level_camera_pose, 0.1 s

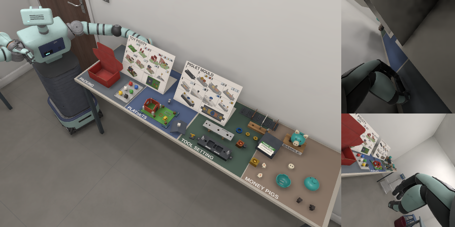R -852 1088 1219, 31 91 -29, 89 -38 -26, 13, tips 12 26 105, 18 52 105, 3 53 105. L -60 1406 1566, 9 99 9, -86 3 50, 22, tips 13 -15 104, 12 -63 105, 5 -37 57. Base. Camera 1420, 2 80 60, 100 -2 0
R287772555531591471589462474013t500500500i500500500m500500500 L485852642509599509414503550022t500500500i500500500m500500500 B500500500

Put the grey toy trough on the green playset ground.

R287772555531591471589462474014m500501500 L485851642509599509414503550007t501486497i502514497m500500498
